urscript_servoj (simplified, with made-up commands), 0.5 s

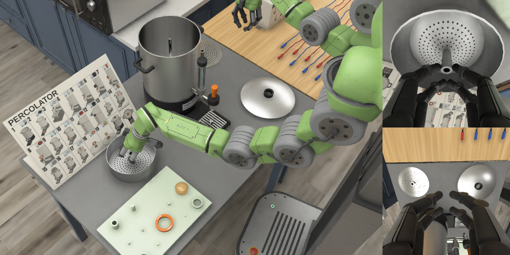R joints 23 -9 90 30 123 144 -65, 494 -369 270, 0 0 -100, -97 26 0, 12, tips 19 -14 146, 18 14 147, -18 14 147, -18 -14 146. L joints 1 21 15 53 16 -78 -52, 677 232 65, 40 11 -91, -26 96 0, 20, tips 18 18 147, 18 -18 146, -18 -5 147, -18 9 147. Torso joints 816. Base. Camera 137 813 1256, 26 -53 -81, -89 -45 1
right: servoj([0.3943, -0.1503, 1.5677, 0.5228, 2.1454, 2.5126, -1.1311])
right: rq_move(231)
right: set_thumb([0.019, -0.014, 0.146])
right: set_index([0.018, 0.014, 0.147])
right: set_middle([-0.018, 0.014, 0.147])
right: set_ring([-0.018, -0.014, 0.146])
left: servoj([0.0143, 0.3715, 0.2669, 0.9305, 0.2745, -1.3677, -0.9074])
left: rq_move(214)
left: set_thumb([0.018, 0.018, 0.147])
left: set_index([0.018, -0.018, 0.146])
left: set_middle([-0.018, -0.005, 0.147])
left: set_ring([-0.018, 0.009, 0.147])
set_torso([0.816])
set_base([0.000, 0.000, 0.0000])

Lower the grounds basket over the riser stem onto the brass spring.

left: servoj([0.0145, 0.3633, 0.2791, 0.9424, 0.2824, -1.3871, -0.9025])
left: rq_move(255)
left: set_thumb([0.018, 0.001, 0.140])
left: set_index([0.018, 0.005, 0.137])
left: set_middle([-0.018, 0.018, 0.134])
left: set_ring([-0.018, -0.014, 0.135])
set_base([0.000, 0.000, -0.0001])
